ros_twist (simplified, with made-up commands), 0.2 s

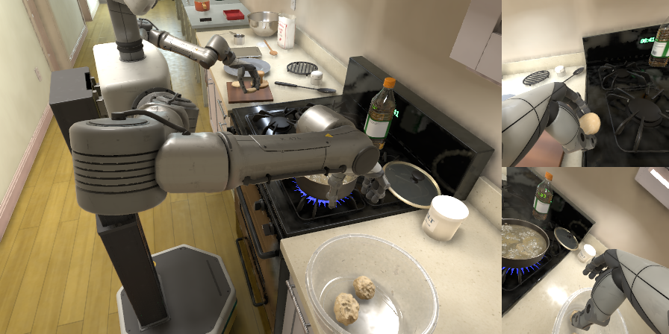R 407 -512 1191, 0 0 -100, 100 -6 0, 77, tips 11 4 134, 25 98 136, 6 98 135, -11 98 131. L 543 339 1048, 6 -41 -91, -99 -16 1, 41, tips 14 -21 134, 25 -79 136, 7 -79 136, -11 -74 132. Base. Camera -5 -901 1701, 31 71 -63, 91 -40 0

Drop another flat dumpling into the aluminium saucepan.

right_twist: {linear: {x: 0.000, y: 0.000, z: 0.000}, angular: {x: 0.00, y: 0.00, z: 0.00}}
right_gripper: {position: 0.077}
right_thumb: {thumb_x: 0.000, thumb_y: 0.000, thumb_z: 0.000}
right_index: {index_x: 0.000, index_y: 0.000, index_z: 0.000}
right_middle: {middle_x: 0.000, middle_y: 0.000, middle_z: 0.000}
right_ring: {ring_x: 0.000, ring_y: 0.000, ring_z: 0.000}
left_twist: {linear: {x: 0.016, y: -0.266, z: 0.098}, angular: {x: -0.36, y: -0.05, z: -0.33}}
left_gripper: {position: 0.038}
left_thumb: {thumb_x: 0.000, thumb_y: 0.000, thumb_z: 0.000}
left_index: {index_x: 0.000, index_y: 0.000, index_z: 0.000}
left_middle: {middle_x: 0.000, middle_y: 0.000, middle_z: 0.000}
left_ring: {ring_x: 0.000, ring_y: 0.000, ring_z: 0.000}
cmd_vel: {linear: {x: 0.000, y: 0.000}, angular: {z: 0.00}}
